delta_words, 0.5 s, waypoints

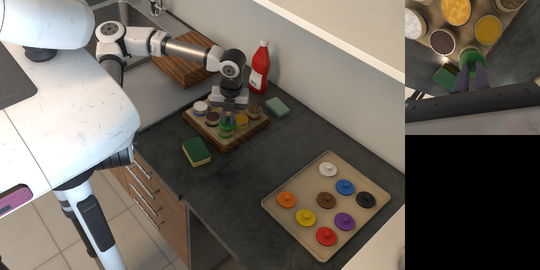R 90 844 821, 0 100 0, 99 0 -11, 14. Base. Camera 951, 1 75 67, 100 -1 0

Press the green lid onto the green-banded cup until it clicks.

R left 5 down 5 away 4 tipaway 0 close 14
